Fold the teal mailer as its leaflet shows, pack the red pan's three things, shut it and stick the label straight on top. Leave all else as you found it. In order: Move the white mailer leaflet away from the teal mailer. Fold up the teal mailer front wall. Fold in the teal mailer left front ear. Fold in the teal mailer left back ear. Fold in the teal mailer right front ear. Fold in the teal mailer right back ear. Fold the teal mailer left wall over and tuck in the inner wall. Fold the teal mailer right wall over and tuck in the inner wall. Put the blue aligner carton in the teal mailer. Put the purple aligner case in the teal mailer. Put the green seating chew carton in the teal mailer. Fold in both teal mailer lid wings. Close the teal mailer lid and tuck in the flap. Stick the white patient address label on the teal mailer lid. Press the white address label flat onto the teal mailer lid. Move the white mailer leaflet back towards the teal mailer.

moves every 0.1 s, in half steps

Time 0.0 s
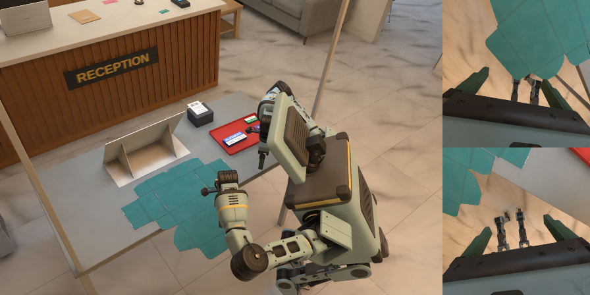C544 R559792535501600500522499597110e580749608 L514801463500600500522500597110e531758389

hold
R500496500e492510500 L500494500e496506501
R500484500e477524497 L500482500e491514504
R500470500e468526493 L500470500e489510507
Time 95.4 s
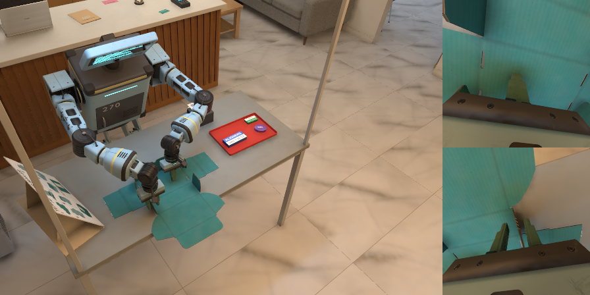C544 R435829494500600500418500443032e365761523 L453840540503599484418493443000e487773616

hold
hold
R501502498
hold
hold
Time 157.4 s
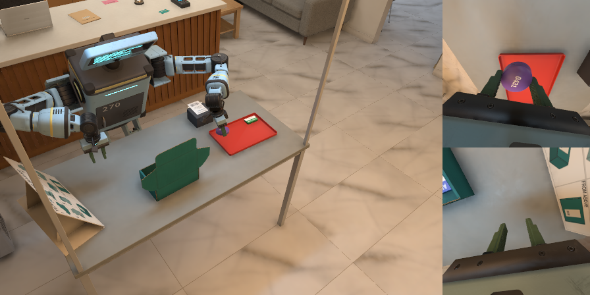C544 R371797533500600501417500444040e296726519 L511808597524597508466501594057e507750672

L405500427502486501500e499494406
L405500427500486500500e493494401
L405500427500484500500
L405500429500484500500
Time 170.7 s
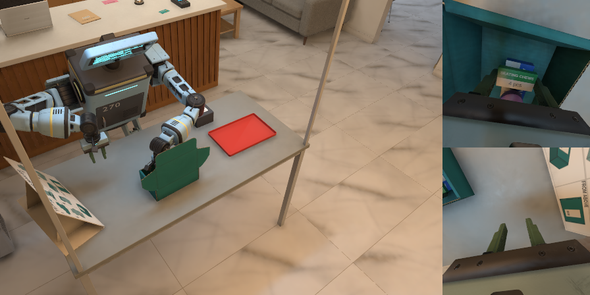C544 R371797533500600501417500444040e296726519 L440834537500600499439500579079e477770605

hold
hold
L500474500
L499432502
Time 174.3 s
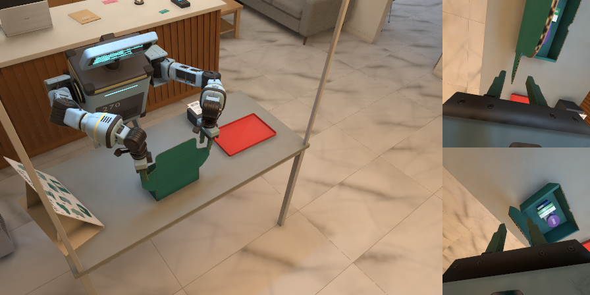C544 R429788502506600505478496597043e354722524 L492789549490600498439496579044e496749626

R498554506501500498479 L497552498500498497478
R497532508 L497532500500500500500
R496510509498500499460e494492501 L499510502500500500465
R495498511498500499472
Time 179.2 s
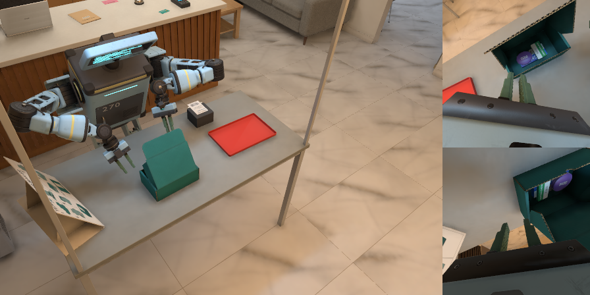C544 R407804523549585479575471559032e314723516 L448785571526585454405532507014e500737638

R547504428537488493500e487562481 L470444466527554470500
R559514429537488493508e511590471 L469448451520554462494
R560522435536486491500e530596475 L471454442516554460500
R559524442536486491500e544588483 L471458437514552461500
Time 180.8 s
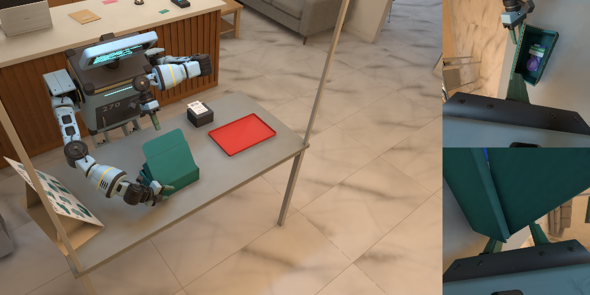C544 R452829513561558554546419536049e354776520 L438768554535583456449556565000e484722620

hold
hold
R497500500 L501502498
R493500510 L508514489
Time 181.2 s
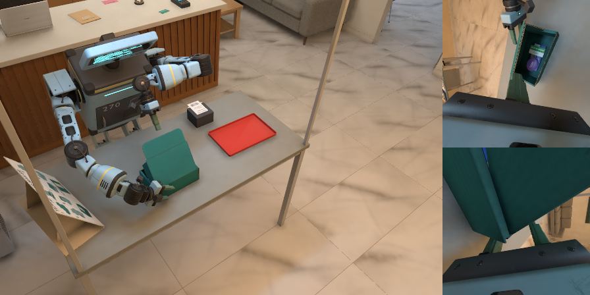C544 R452829514561558554546419536049e354776520 L438769554535583456449556565000e485722620

R488500516 L515528479502500501500
R492500511 L514528481
L508520489
L498520503498500499500
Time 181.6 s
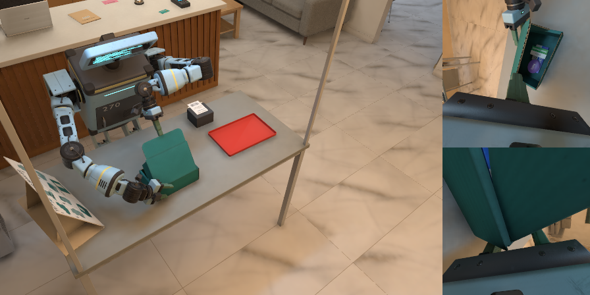C544 R451829516561559554546419536049e350776518 L441774550534583457449555566000e485725619

L489526515
L488532516498500499500
L489534515497500498500
L489536515
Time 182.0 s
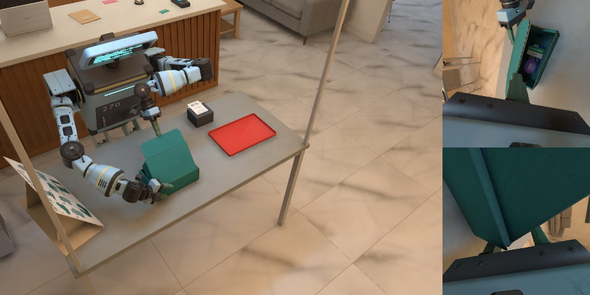C544 R451828516561559553546419536049e350776518 L438778554535582454450558564000e485727618

R499502502 L491538513500500497500
L491546513498500496500
L491556513498498496500
L493564510497498498500e492524480
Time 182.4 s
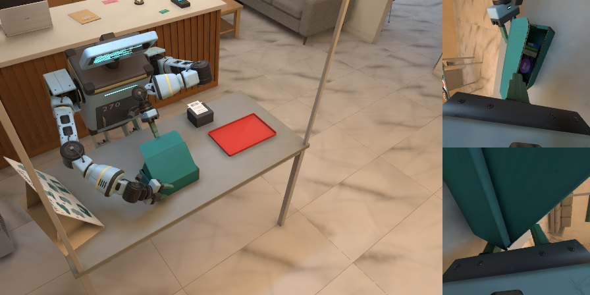C544 R451828515562559552547419535049e350776518 L435785558537580453451560563000e484730615

L495568506495498496500
L496566505495500494500
L499564502495500494500
L504564495495500496500
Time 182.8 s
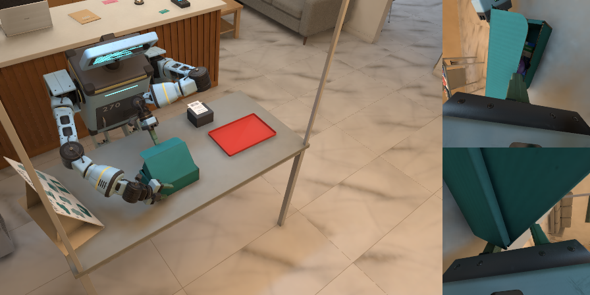C544 R451828516561558553546419536050e350776518 L433799560540577450453564560000e483736610

L507562490495500496500
L513558485
R499502502500498500500 L514548483
L501504498505500504500e500496503
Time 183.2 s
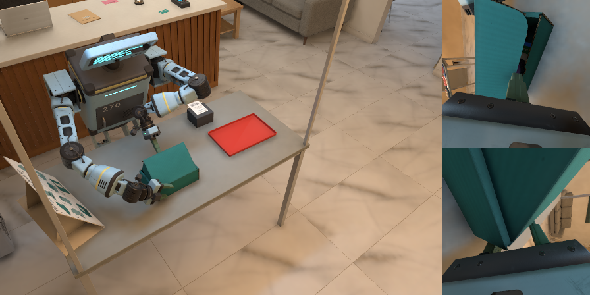C544 R451829516561559554546419536049e350776518 L436811557541575448454566559000e483744609

L486456519513500509510e503464512
L476426530520500517509e511452523
L477420528526500522529e516456529
R500500500 L493414507530500524500e512456531
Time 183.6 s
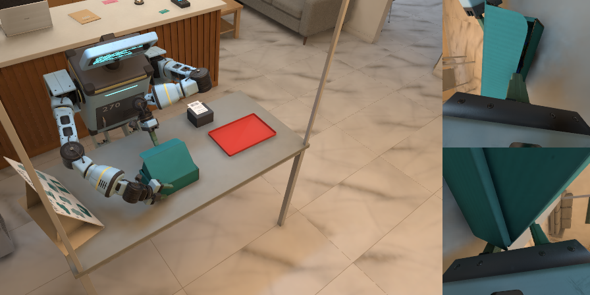C544 R451829516561558554546419536049e350776518 L432799562532585459447552567000e485736613

L511408485531500525540e515462531
L527420465530500524540
L540436448528502523540
L553450430525500520540
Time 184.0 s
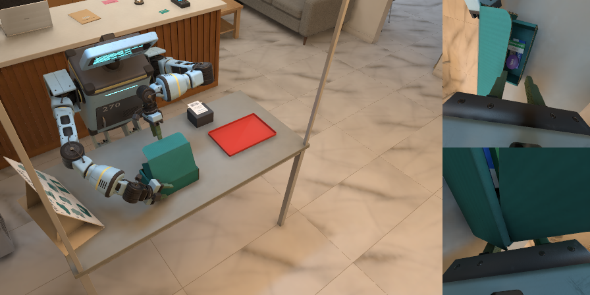C544 R451829516561558554546419536049e350776518 L437781555517596479441527576045e487731617

L557468428520500517531
L537486453512500511500
L511498481
hold
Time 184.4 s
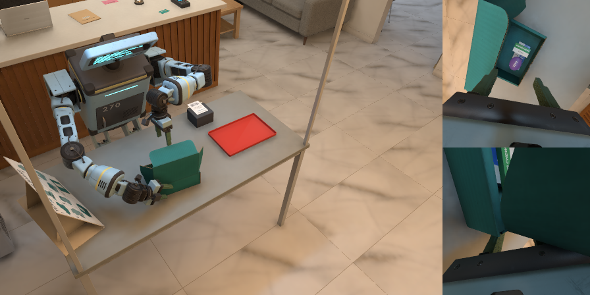C544 R451829515561558554546419535049e350776518 L445777545508599489438513577076e485732614

hold
hold
R497490473493528500500 L486500522
R484474447489550502495 L479498546e516490522
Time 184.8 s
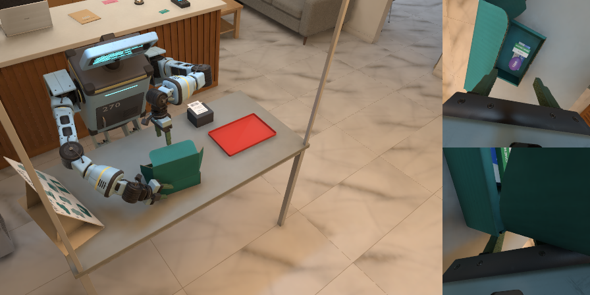C544 R451828514564559549549419533049e347775517 L444777547508599489438514577076e485732615

R456448441485540507500 L500492554492494504497e535492547
R435430453482520514496 L534490552486488509495e553506573
R428424460482508519500 L573486550478482516500e567520602
R423422467478502521503e441400489 L595484546472476522496e570532625
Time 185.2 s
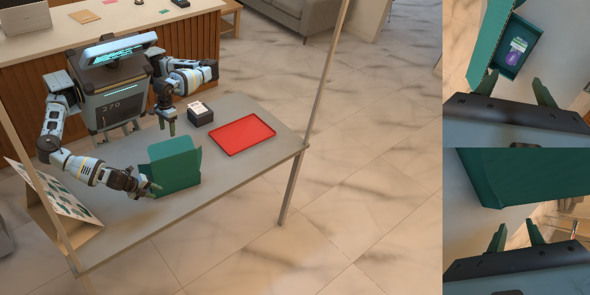C544 R438815503567570527562428532040e330758511 L451774558503598479431517571071e496733630

R416418474466490520500e442398498 L604482543470474525500e561538638
R411412483453476520507 L601484541471474523497e543540635
R408414490448470521500 L595504529469472522500e529546624
R413414501446468520504 L587528513465472521496e515550612
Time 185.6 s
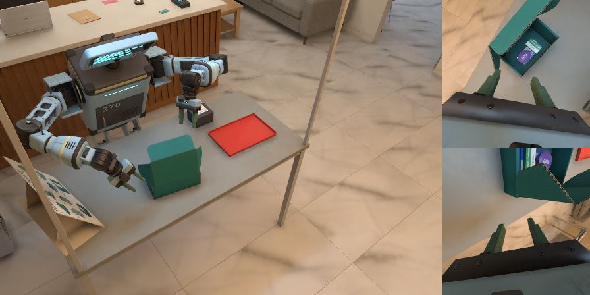C544 R420796499553584510565452559047e316737512 L473772566493590457416517551064e506742659

R424422527447468516500 L579558493462470519500
R439432554446468510504 L566576484462470515500
R458452578444470506500 L537554487476482510500
R479470594443470501504 L511518495
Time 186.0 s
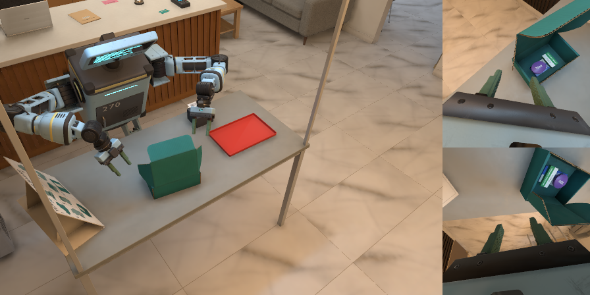C544 R406782509548587485550487585055e303724517 L486785565493576435406517530060e506753675

R508500602444468496500e515478506
R530522595449470493500e551490495
R527520562469482492500
R511506523 L501498498
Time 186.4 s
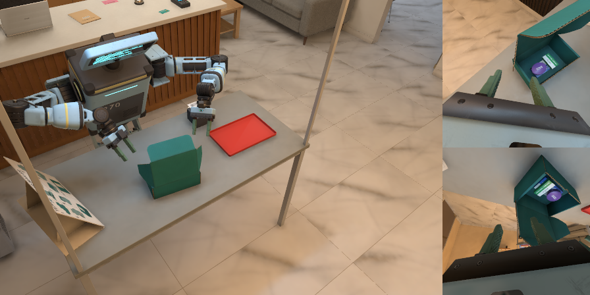C544 R409784527555577467533516593059e310720518 L486785565493575435406517529060e506753675

R500500500498498499500
R498500499
hold
R505504496503502502484 L504504495502500501484
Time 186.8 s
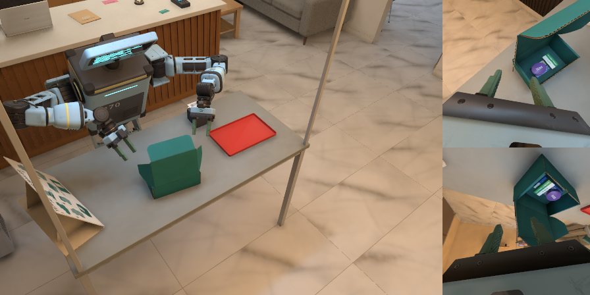C544 R410784528557575466532517593059e310721517 L486785564493575435406517530060e506753675

R524524483511508508500 L507524466512502504500
R543546472518514513486 L510544438521504505484
R548560468513510509500e564518490 L507558436516504502500
R539556474505504504482e549524491 L500556453506500499483
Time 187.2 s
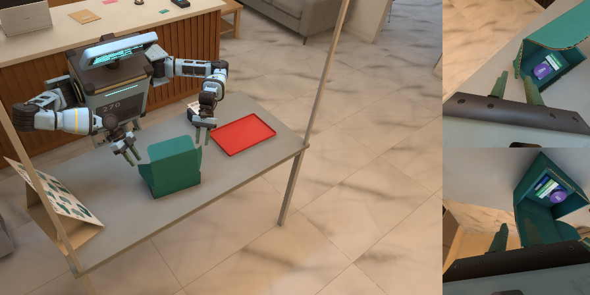C544 R417792523549582470538511592036e320723516 L488793554490582443406512533036e507755662

R520532490e526516494 L496532478
R506510499
hold
R498502499500500500482 L500504500500500500481
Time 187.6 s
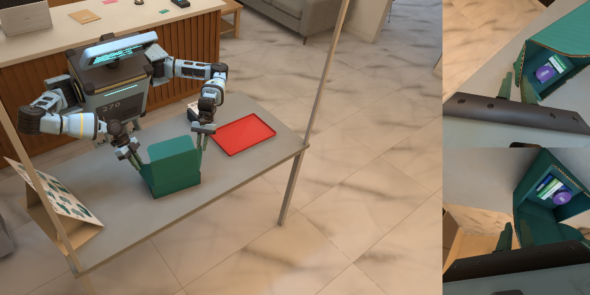C544 R420796522549582470538511592018e324725515 L487797551491582443406512533019e506756659

hold
L500500500
hold
R503498502500502500500 L497500500500496503500
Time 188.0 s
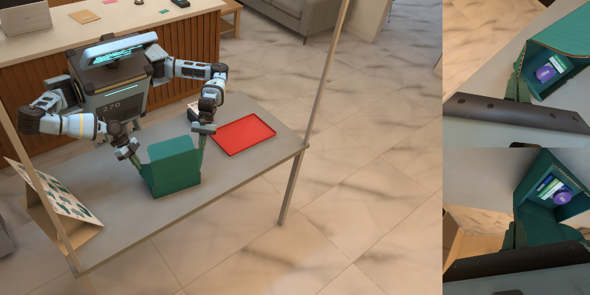C544 R420797521549582470539511592001e323725515 L487798551491582443406512532002e506756659

R507498510502522497500 L489500502499476504500
R513500517505542494500 L478502504500454507500
R514500515505550494500e560494509 L469502502499442509500e498492479
R514500508505550494500e561492512 L465502497500438510500e497492463
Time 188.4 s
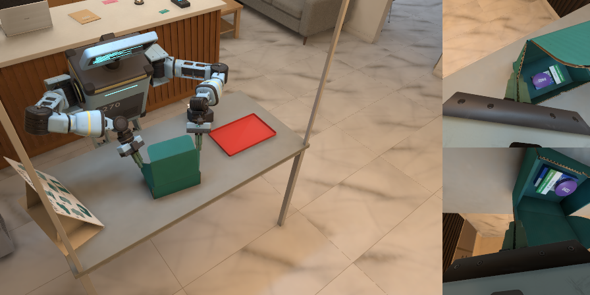C544 R422797524543581460561507579001e332725516 L483798552505581441400508502002e506756657

R516500502505548494500e558496512 L464502491500438510500e491498441
R517500500505548494500e555500513 L464502489500436510500e486502431
R518498498505550494500e555502515 L465502484499436509500e480502422
R516500499502546494500e551504515 L468504487497440508500e478502425
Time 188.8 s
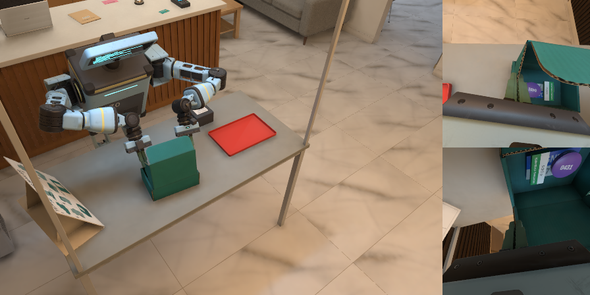C544 R425797524529582450586501551001e345725519 L475797549527581448410501456002e503756642

R502512504489526487500e533506509 L474516498486460499500
R487524508473504483500e519508504 L475528514472482487500
R477532511465496480500e520516502 L476538522467492481500
R476534512464496479500 L478540524465494480500
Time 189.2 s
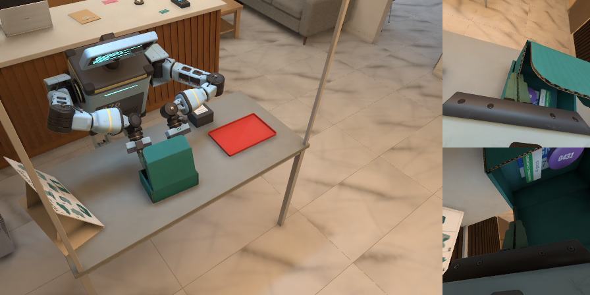C544 R424801526534568435590497544001e351727520 L469801551543567439420497440002e501761638

R479538509462496477500 L479544519464494479500
R481540506463496476500 L482546514465492477500
R482538502465496477500e549556511 L482546512466492478500e478562482
R483536500466496478500e548554515 L483544510470492481500e477556481
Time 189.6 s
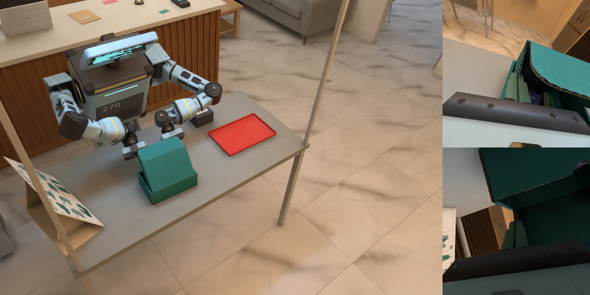C544 R420809527547540421587494549001e360737522 L464809554555538426422493438002e498774636

R485532497472496480500e548538522 L486540505476494482500e475550480
R490524493482496484500e553510533 L489534502482494487500e477540481
R495512494488498489500e541496529 L496524502490494493500
Re520496517
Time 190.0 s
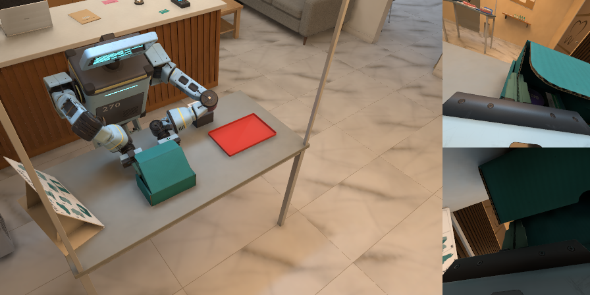C544 R418814526553521418585493553002e371742528 L461814555561519423423491437002e493783632

R500492497509500504500 L506500499511498505500
R502480494519500511500 L507488497522498514500
R503474492524500515500 L508482496527498517500
R505474494522502514500e452454480 L508484496524500518500
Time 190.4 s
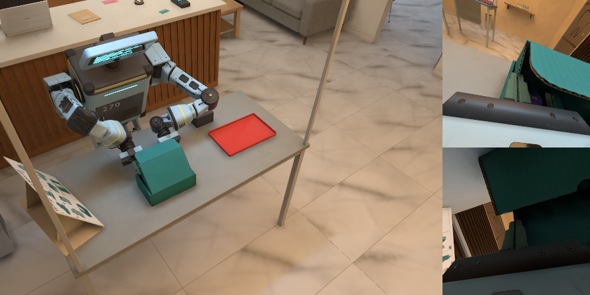C544 R418812525551531420585494552001e366733526 L461812554560529425423492436002e495779632

R502484497514502508500e466478485 L507494497515500511500
R501494498 L504504501
hold
hold
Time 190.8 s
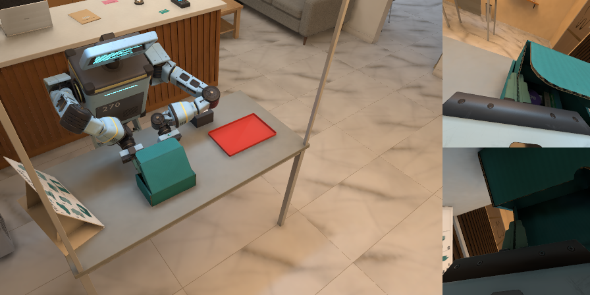C544 R419809525549539422586494551001e362730525 L462809553558537427424493436002e496777632

R498500499503500500511 L503506502504498501511
hold
L503504500503500502500
R500500503
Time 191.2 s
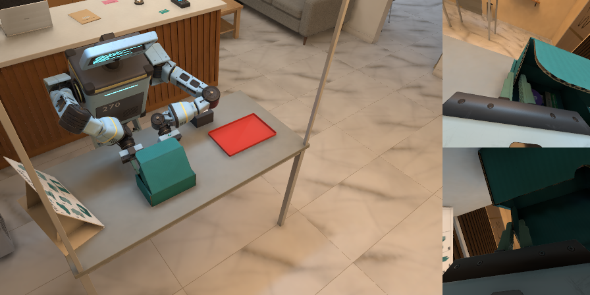C544 R419809525549540423586494551013e361730524 L462810553558539428424493435013e496777633

R500500503500500500513 L500502500500500500513
L500502500500500500500
hold
hold
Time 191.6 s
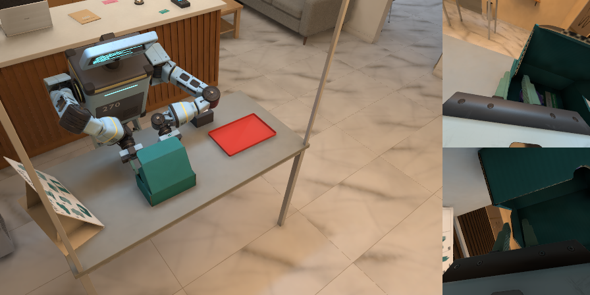C544 R419809525549540423586494551026e362730524 L462810553558539428424493435026e496777633

R498498503 L499498502
R482484522 L489490515
R463470537504500501503 L482482529500500500503
R451474516521494505500e433456484 L477478538e501494496
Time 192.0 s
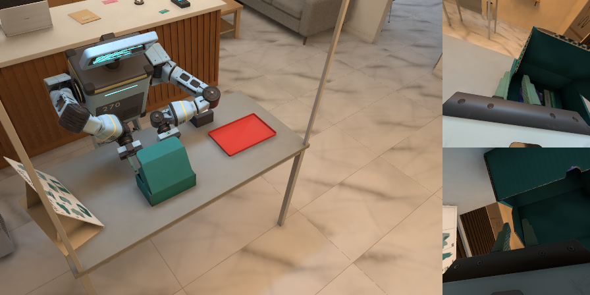C544 R415806529549541423586493551026e360728524 L460808557558539428424493435028e496777633

R447484484539488511504e367438468 L483476534503504500508
R446492461548484515500e326440471 L511472523518524503500
R449494458551484515500e317456484 L544468517534544507500e556426627
R468494462549484511500e340486493 L552464517537550510508e547430643
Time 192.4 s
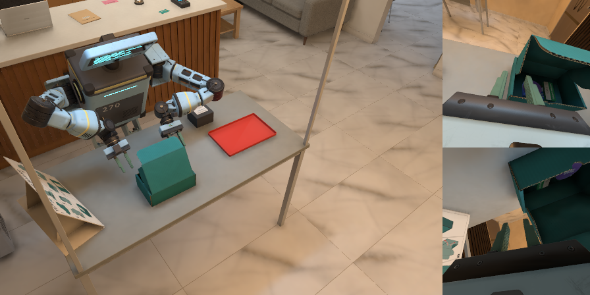C544 R403803523551567446581484556030e327717519 L463802562544550426414499448036e503768645

R490496463543488506500e386508497 L539468514530542509500
R499502460536490504500e434506502 L527474507526536509500
R504502456534490505500e459496505 L524474505524534508500
R509500457532490503507e476502502 L523474509523532506508
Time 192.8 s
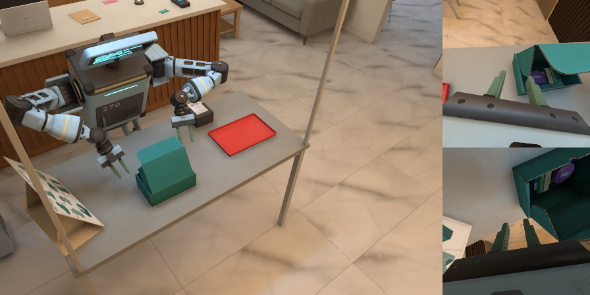C544 R402803515551581472578471556030e310717519 L470796564519568429403502475044e507756664

R520504458530490499500e489520492 L513468509523534502500
R530508455530490497500e500546480 L502460504527536497500
R534514453530490497500e503568472 L497460500529536494500
R538516451530488497509e507584470 L488460499530538492508
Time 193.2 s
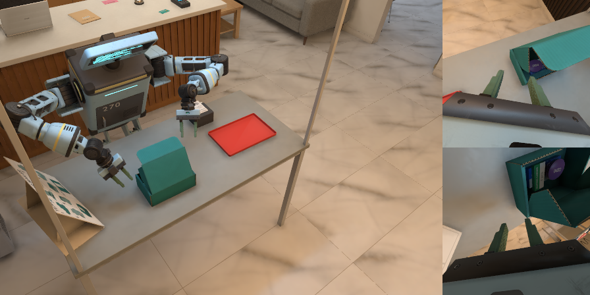C544 R408805505553584494573457553037e309726515 L471788566503580440400505501052e507747666

R548518451531488495500e530586472 L476454495531544491500
R555522448532488493500 L467450491534548490500
R563528454531486491504 L460454481534548487506
R568536470531486488500 L450466464530546482500
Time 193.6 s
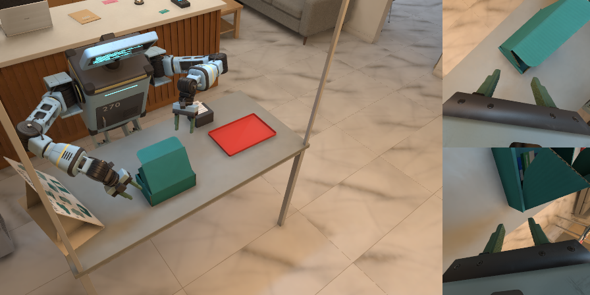C544 R420809494556580520566442547050e319745510 L465778563493592462407508536066e504738652

R574546489531486488500 L441480445525544479505
R580556519527486487500 L434492428522544476500
R586564542523488485500 L429504414520544475505e423472363
R585568554522490486500 L425510409520542475500e409476370
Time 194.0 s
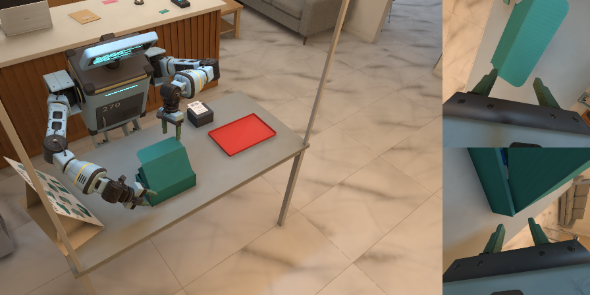C544 R437821498560567542555426540050e340764513 L451776548500598481427513567076e492731624

R574564551521492488500 L432508416519538477500e403482385
R545540533513494492500 L459506448511524485500
R516512512 L488502482
hold
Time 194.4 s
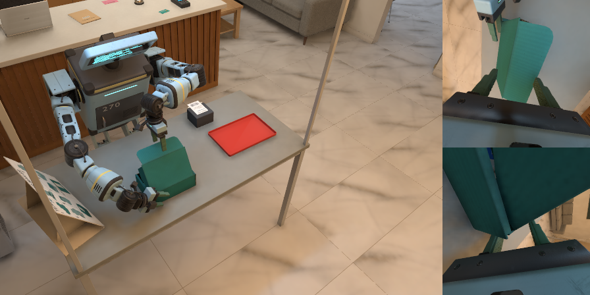C544 R448829505562559552548419534050e354774520 L441777537508599490442513580076e478729608

hold
hold
R500500497
hold
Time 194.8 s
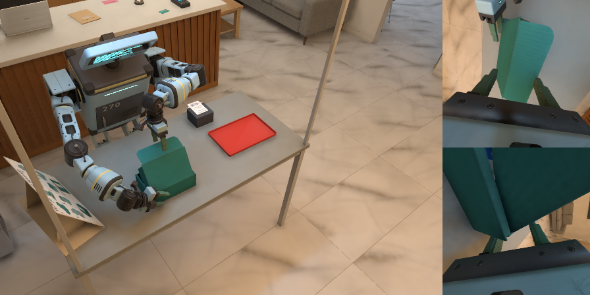C544 R448829505562559552548419534050e354774519 L442777537508599489442514580076e478729609

L501500498
hold
hold
hold
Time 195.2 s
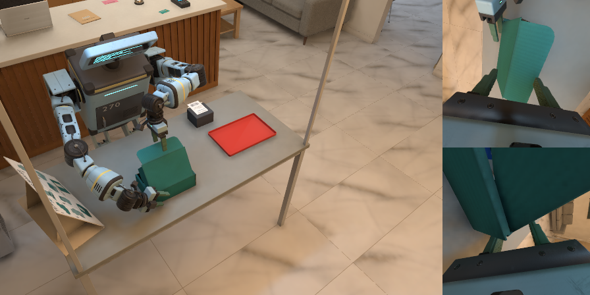C544 R448829505562559552548419534050e354774519 L442777536508599489442514580076e478729608

R493498510500502497500 L509516491505502504503
R486498519 L514534483508504506500
R485498514498502499500 L507544490506504505500
L498544503
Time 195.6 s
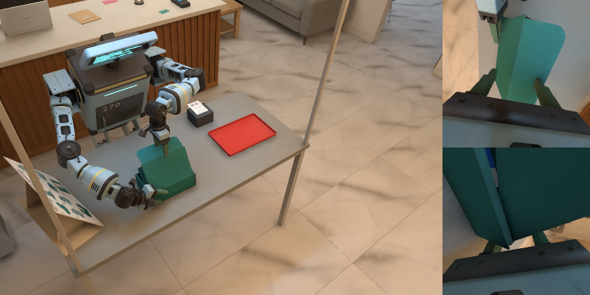C544 R445829507564559550548419534050e347773517 L443784535505600493443509582080e477733606

L496546509
L497550508498500499496e507518500
L499550502e504516498
L502550497500500500485
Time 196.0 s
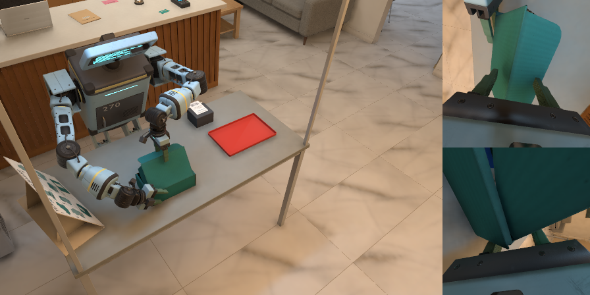C544 R446829508564559550548419534050e347773516 L443794536505600493443509582069e479737607

L505550494
L506548492497500498500
L501546498484498488500
R500502500 L497542508471498479500
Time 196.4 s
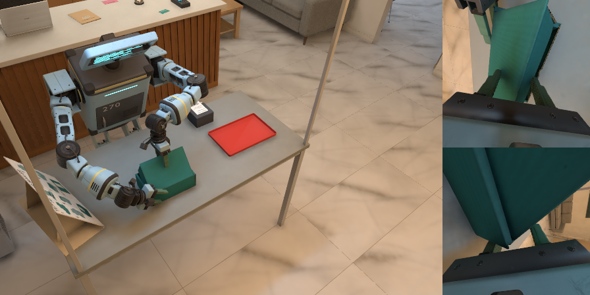C544 R446829507564559550548419534050e347773516 L443804536510598485444518581064e480742607

L493540513464500474500
L493540513466500475500
L494544508472500480500e503504502
L496544505481500486500
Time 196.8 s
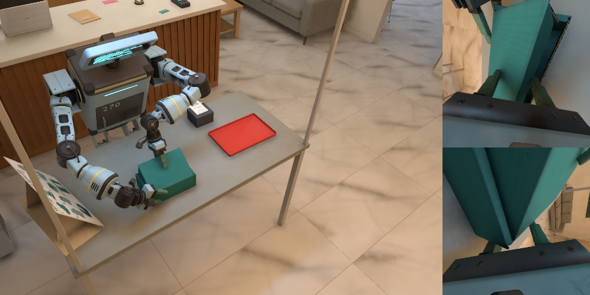C544 R446829507564559550548419534050e347773516 L441812538525589463449545574064e483743609

L499530502
hold
hold
hold
L497504508526502519500
